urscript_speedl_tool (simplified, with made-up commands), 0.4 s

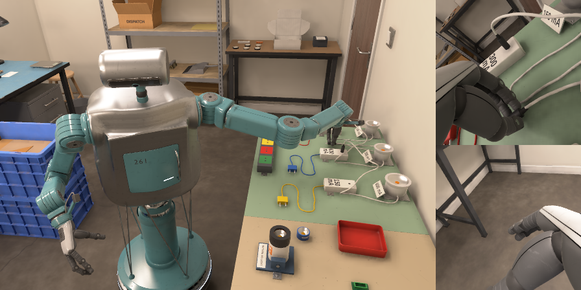R -419 844 784, 73 68 10, -12 26 -96, 96, tips 15 -12 123, 21 106 124, 4 106 125. L 483 764 1325, 0 100 0, -5 0 -100, 7, tips 15 -35 124, 24 -58 125, 6 -58 125. Base. Camera 1591, -1 50 87, 100 3 0

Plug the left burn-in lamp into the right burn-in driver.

right: speedl(in_tool([0.000, 0.000, 0.000, 0.00, 0.00, 0.00]), a=5)
right: rq_move(0)
right: set_thumb([0.000, 0.000, 0.000])
right: set_index([0.000, 0.000, 0.000])
right: set_middle([0.000, 0.000, 0.000])
left: speedl(in_tool([-0.033, 0.027, -0.211, 0.00, 0.07, 0.09]), a=5)
left: rq_move(255)
left: set_thumb([0.000, 0.000, 0.000])
left: set_index([0.000, 0.000, 0.000])
left: set_middle([0.000, 0.000, 0.000])
set_base([0.000, 0.000, 0.000])
